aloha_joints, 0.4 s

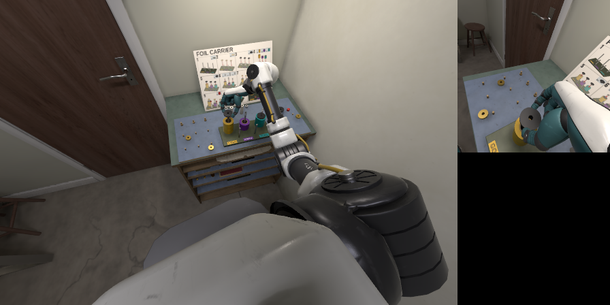R joints 31 24 91 58 -93 -12, 532 -255 157, -18 33 -93, 87 50 0, 23, tips 15 21 124, 15 72 125, 7 45 62, -10 43 56, -22 42 51. Torso joints 404. Base. Camera 59 -34 672, 47 -22 -86, -42 -91 0
[0.537, 0.425, 1.582, 1.020, -1.625, -0.204, 0.24, 0.015, 0.021, 0.124, 0.015, 0.072, 0.125, 0.007, 0.045, 0.062, -0.010, 0.043, 0.056, -0.022, 0.042, 0.051, 0.404, 0.000, 0.000, 0.000]

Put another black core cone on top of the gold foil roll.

[0.509, 0.413, 1.523, 1.017, -1.569, -0.265, 0.07, 0.016, 0.032, 0.122, 0.016, 0.061, 0.123, 0.007, 0.045, 0.063, -0.011, 0.042, 0.056, -0.021, 0.041, 0.052, 0.404, 0.000, 0.000, 0.000]
